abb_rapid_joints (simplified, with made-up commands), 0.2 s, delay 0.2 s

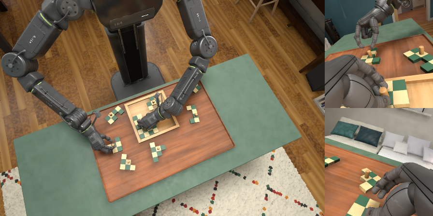R joints 21 64 -52 97 34 -14 64, 517 -285 56, 21 45 -87, 98 -8 19, 22, tips 13 22 105, 19 57 106, 5 57 105, -8 34 55, -18 33 50. L joints 52 13 -80 68 100 -42 -29, 458 -112 46, -35 -29 -89, -39 91 -14, 8, tips 13 -28 104, 20 -49 105, 6 -48 105, -8 -34 53, -18 -33 49. Torso joints 792. Base. Camera 742 -147 1008, -30 15 -94, 39 92 3
T_ROB_R: MoveAbsJ [21.1,63.7,-52.2,97.1,34.0,-14.2,63.5], v10, fine, tool0;
T_ROB_R: g_MoveTo 22.1;
T_ROB_R: Set_thumb [12.9,22.1,104.8];
T_ROB_R: Set_index [19.5,56.7,105.7];
T_ROB_R: Set_middle [5.4,56.8,105.2];
T_ROB_R: Set_ring [-8.1,33.5,55.2];
T_ROB_R: Set_little [-18.0,32.6,49.7];
T_ROB_L: MoveAbsJ [51.9,12.8,-80.2,67.8,100.4,-41.7,-29.0], v10, fine, tool0;
T_ROB_L: g_MoveTo 7.7;
T_ROB_L: Set_thumb [13.0,-28.1,104.3];
T_ROB_L: Set_index [19.9,-49.2,105.3];
T_ROB_L: Set_middle [5.7,-47.7,105.2];
T_ROB_L: Set_ring [-8.2,-34.1,53.4];
T_ROB_L: Set_little [-17.6,-33.1,48.6];
Set_torso [792.4];
Set_base [0.0,0.0,0.0];

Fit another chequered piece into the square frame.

T_ROB_R: g_MoveTo 22.3;
T_ROB_R: Set_thumb [12.8,22.2,104.8];
T_ROB_R: Set_ring [-8.2,33.6,54.9];
T_ROB_R: Set_little [-17.8,32.6,49.8];
T_ROB_L: MoveAbsJ [51.4,12.0,-79.8,66.0,100.7,-41.8,-30.4], v40, fine, tool0;
T_ROB_L: g_MoveTo 4.4;
T_ROB_L: Set_thumb [13.1,-30.4,103.8];
T_ROB_L: Set_index [19.4,-48.2,104.6];
T_ROB_L: Set_middle [5.7,-46.8,104.9];
T_ROB_L: Set_ring [-8.2,-34.1,53.1];
T_ROB_L: Set_little [-18.0,-33.1,49.0];
